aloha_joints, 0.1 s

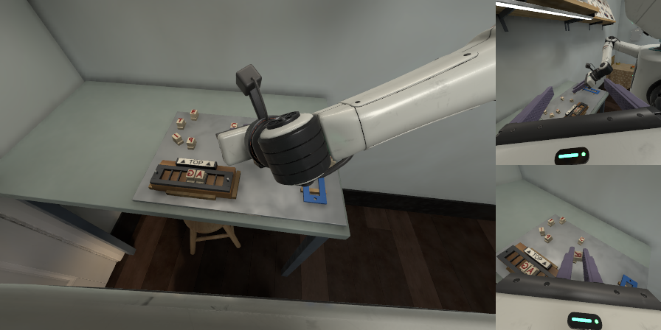R joints 107 17 -110 126 -139 72 101, 472 38 123, 73 29 -62, 40 -92 4, 21. L joints -13 47 81 133 -42 89 -13, 253 290 348, 55 -82 -18, -82 -57 6, 128. Torso joints 282. Base. Camera 143 4 442, 59 3 -80, 5 -100 0
[-0.226, 0.814, 1.412, 2.319, -0.726, 1.557, -0.222, 1.00, 1.875, 0.291, -1.915, 2.204, -2.434, 1.264, 1.758, 0.16, 0.282, 0.000, 0.000, 0.000]

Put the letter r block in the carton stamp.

[-0.226, 0.811, 1.412, 2.322, -0.728, 1.557, -0.224, 1.00, 1.887, 0.357, -1.943, 2.245, -2.487, 1.115, 1.662, 0.00, 0.283, 0.000, 0.000, 0.000]
